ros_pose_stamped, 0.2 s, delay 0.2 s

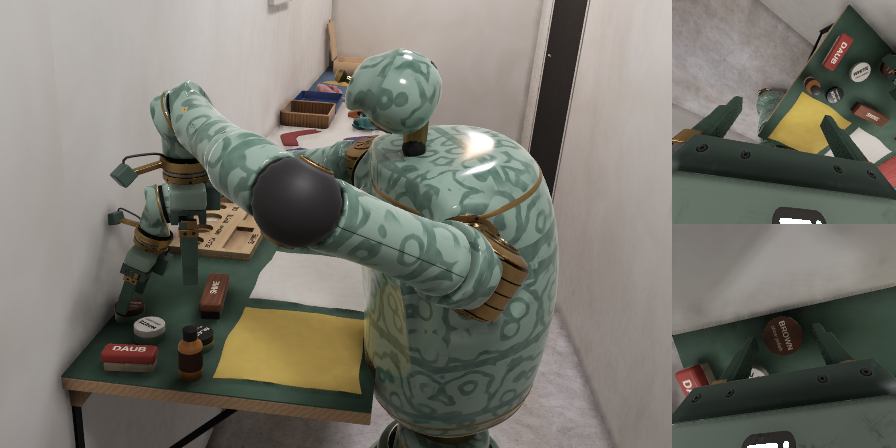R 572 -238 47, 33 -11 -94, -33 -94 -1, 76. L 471 65 260, 0 0 -100, 0 -100 0, 110. Base. Camera 494 976 674, -24 -90 -36, -97 23 6
right_pose: {position: {x: 0.5721, y: -0.2376, z: 0.0466}, orientation: {x: 0.970, y: -0.166, z: 0.174, w: 0.026}}
right_gripper: {position: 0.0765}
left_pose: {position: {x: 0.4708, y: 0.0655, z: 0.2602}, orientation: {x: -1.000, y: 0.000, z: 0.001, w: 0.000}}
left_gripper: {position: 0.1100}
base: {forward: 0.0000, left: 0.0000, turn_left: 0.000}

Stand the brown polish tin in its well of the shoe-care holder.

right_pose: {position: {x: 0.5724, y: -0.2367, z: 0.0345}, orientation: {x: 0.970, y: -0.166, z: 0.176, w: 0.026}}
left_pose: {position: {x: 0.4706, y: 0.0654, z: 0.2603}, orientation: {x: -1.000, y: 0.000, z: 0.000, w: 0.000}}
